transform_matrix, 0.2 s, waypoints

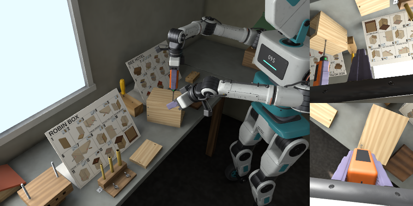R 575 -136 285, 1 1 -100, -36 -93 -1, 42. L 656 68 314, 37 -60 -71, 85 52 0, 0. Base. Camera 922 884 985, -19 -77 -61, -97 24 -1
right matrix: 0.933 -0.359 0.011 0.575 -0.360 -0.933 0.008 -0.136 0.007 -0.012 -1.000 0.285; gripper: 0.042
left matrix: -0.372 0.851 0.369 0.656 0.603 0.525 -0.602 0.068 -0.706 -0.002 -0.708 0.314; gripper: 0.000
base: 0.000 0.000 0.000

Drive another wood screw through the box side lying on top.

right matrix: 0.929 -0.370 -0.006 0.574 -0.370 -0.929 0.000 -0.138 -0.005 0.002 -1.000 0.273; gripper: 0.032
left matrix: -0.374 0.851 0.368 0.658 0.603 0.525 -0.601 0.068 -0.705 -0.003 -0.709 0.313
